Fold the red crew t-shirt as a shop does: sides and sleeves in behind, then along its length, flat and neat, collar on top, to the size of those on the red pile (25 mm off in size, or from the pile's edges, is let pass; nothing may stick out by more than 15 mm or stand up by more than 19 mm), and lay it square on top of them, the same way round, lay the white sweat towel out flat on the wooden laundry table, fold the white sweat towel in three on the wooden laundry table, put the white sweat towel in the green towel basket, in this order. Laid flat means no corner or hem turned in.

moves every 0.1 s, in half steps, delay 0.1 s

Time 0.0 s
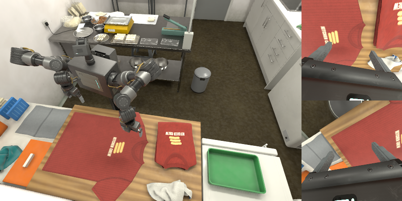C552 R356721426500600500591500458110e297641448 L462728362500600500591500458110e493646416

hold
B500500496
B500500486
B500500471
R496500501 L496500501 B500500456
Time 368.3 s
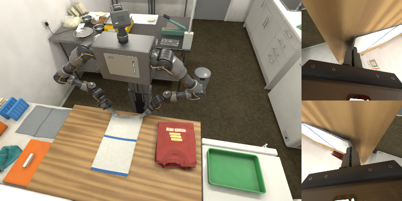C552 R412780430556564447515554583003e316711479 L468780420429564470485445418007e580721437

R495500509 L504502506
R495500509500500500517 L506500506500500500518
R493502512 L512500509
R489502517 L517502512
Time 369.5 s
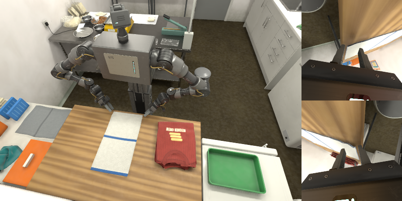C552 R405780441556566450515551585039e311704485 L478780428430566473484449415040e587714440

R489452494521504506500 L509452493519496488500
R491454488521504506500 L505454487517496487500
R496472492513502505500 L501472492510496491500
hold
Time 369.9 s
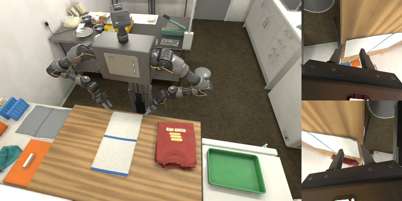C552 R402772441553574458517540590048e307697483 L480772427435573480484460410048e589710436

L499498502
hold
hold
hold
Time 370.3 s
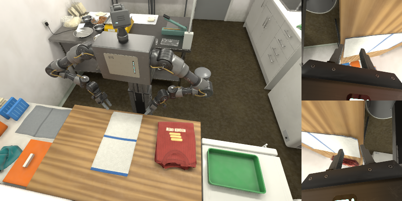C552 R402770441552575459516538591048e306697483 L480770427437575480484462409048e589711435

hold
hold
hold
hold
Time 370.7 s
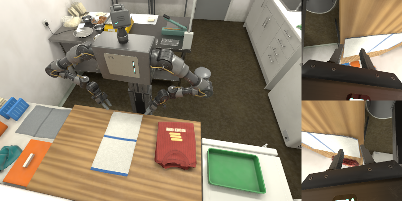C552 R402771441552575459516538591048e306697483 L480770427437575480484462409048e589711435

hold
hold
hold
hold
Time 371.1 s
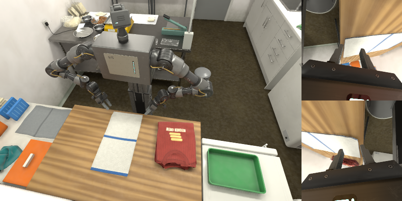C552 R402771441552575459516538591048e306697483 L480770427437575480484462409048e589711435

hold
B492500500
B477500500
B463500500
B458500500
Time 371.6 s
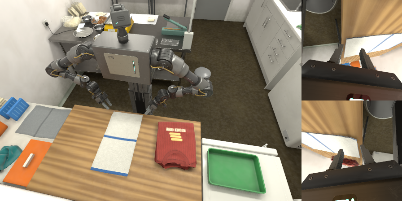C552 R403771443552575460517538591048e307697486 L481771429437575481483462409048e590711439

B465500500
B480500500
hold
hold
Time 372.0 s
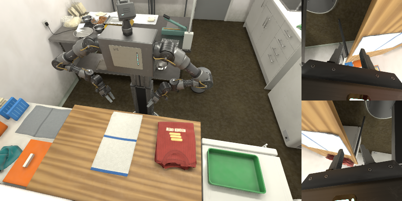C552 R407770461552575458516539590048e311697500 L485770446436574479484461409048e594710453

hold
hold
hold
hold
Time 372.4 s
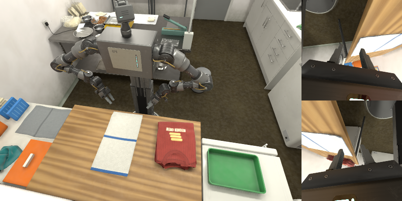C552 R406771457552575459516538591048e311697500 L484771443437575480483462409048e593711452

hold
hold
hold
hold
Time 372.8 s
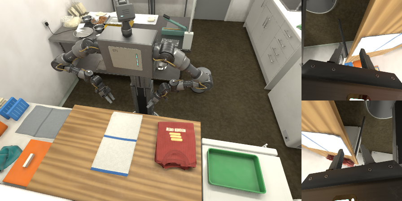C552 R406771458552575459516538591048e311697500 L484770444437575480484462409048e593711453

R502498501501498503500 L499498502499502497500
R502498494502494507500 L495498496500506494500
R503498486503490510500 L491498488500508489500
R504498482504488512500 L489498483500512487500
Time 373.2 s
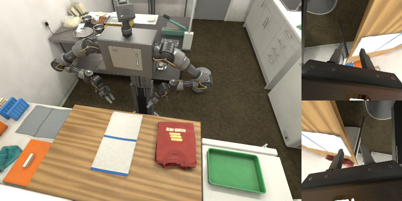C552 R407770458551576460514538591048e311697499 L484770444438576481481462409048e593711451

R506496479505486515500 L485496484500516483500
R507496479506484519500 L483496483499518480500
R507496479506484519500 L484496486499516480500
R505496481507484517500 L486496486500516483500
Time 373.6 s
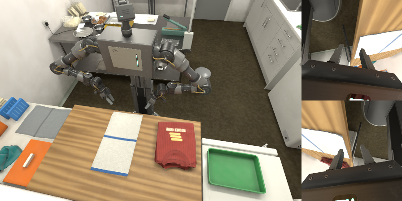C552 R408770454547582467502536593048e311698490 L481770441445582486469464412048e588714442

R505496481505486515500 L483496489501514485500e434492359
R504498482505486515500 L483496488501514485500e411480334
R505498485506488513500 L481496495502512488500e376462319
R503498486504488512500 L493500489499512485500e349434307
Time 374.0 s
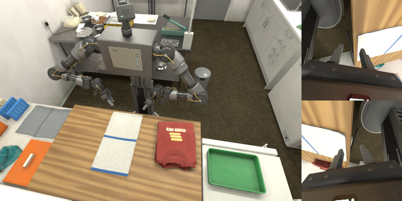C552 R409769450540588475489532594048e313699473 L477769438452587491457468416048e576714417

R504498489504488512500 L494502494501512485500e320416320
R502498488504488512500 L498504489499512485500e293398342
R505496485505488515503 L498504487500514483503e262378369
R505498481507486517500 L500502477499516478500e244362409
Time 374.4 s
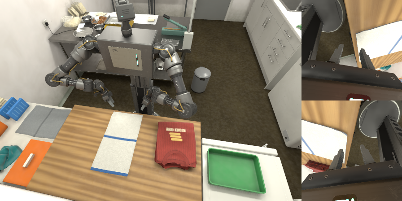C552 R410768447535592480478529593048e319695453 L475768436459591494448471420048e544700384

R504496476507482522500 L495500473499518474500e256370452
R504496472508478524500 L489498471498520470500e302394490
R506494470509476527500 L484496475498524470500e359416508
R510494472509476529500 L483496477498524470500e407440511
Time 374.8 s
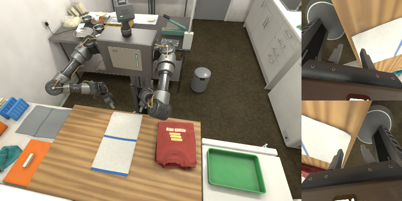C552 R410768443524596487465522591051e338685422 L473768431472596496435478427051e501677372

R509496476508480526500e615452424 L485496482499520474500e444464507
R507496479507482522500e580474456 L486496484499516478500e468482507
R504498482507486517500e553488477 L486498486498514482500e475490504
R503496486504488512500e540490483 L487498489499512485500e485496505
